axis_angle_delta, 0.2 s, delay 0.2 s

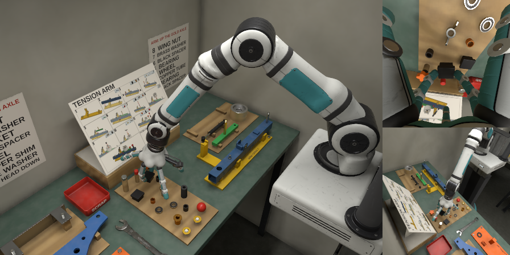R 616 232 80, 20 6 -98, 59 79 17, 158, tips 0 -119 127, 117 -38 125, 16 20 152, -69 95 129, -24 -10 152. Base. Camera -17 802 953, 49 -62 -61, -78 -63 2

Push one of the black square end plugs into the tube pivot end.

position: 0.1 0.0 0.4; rotation: -0.42 0.90 0.09 0.1; gripper: 14.4; thumb: 0.0 0.0 0.1; index: 0.0 0.0 0.0; middle: -0.8 -0.6 -0.3; ring: 0.0 -0.1 0.0; little: 0.9 0.5 -0.3
